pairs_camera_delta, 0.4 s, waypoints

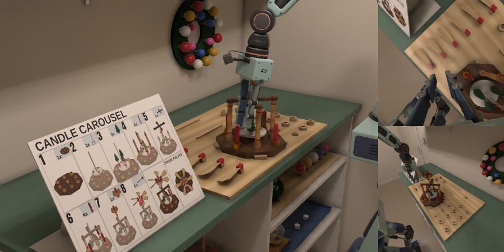R 158 -20 1450, -16 95 27, -44 -31 84, 26. Base. Camera 649, 0 -94 -35

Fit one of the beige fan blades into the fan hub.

position x=-13 y=+84 z=-22 rotation rx=-1.7 ry=-26.6 rz=-7.4 | base forward=+0 left=+0 turn_left=+0.0
